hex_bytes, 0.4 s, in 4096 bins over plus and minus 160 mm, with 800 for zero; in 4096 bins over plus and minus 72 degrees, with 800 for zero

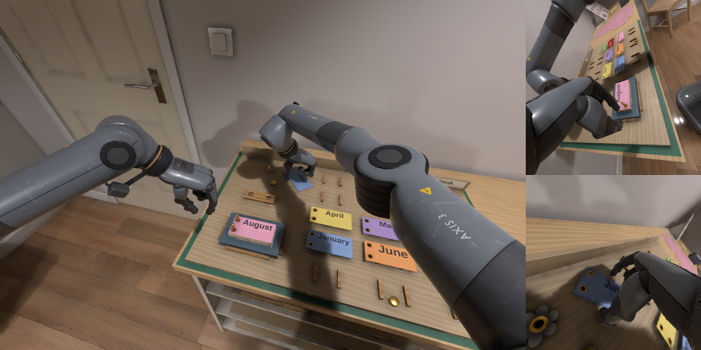R 127 529 563, -2 100 -2, 97 2 24, 45, tips 17 4 121, 27 88 122, 6 44 75, -13 41 66. L -143 410 326, 0 100 -1, -99 0 -17, 7, tips 17 -29 123, 25 -63 125, 6 -44 75, -13 -40 67. Base. Camera 557, 0 68 73, 100 0 0

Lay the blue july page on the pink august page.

8098088788007FE81186E800800800800800800800800800800800800800800800800800800EB9800800800800800800800800800800800800800800800
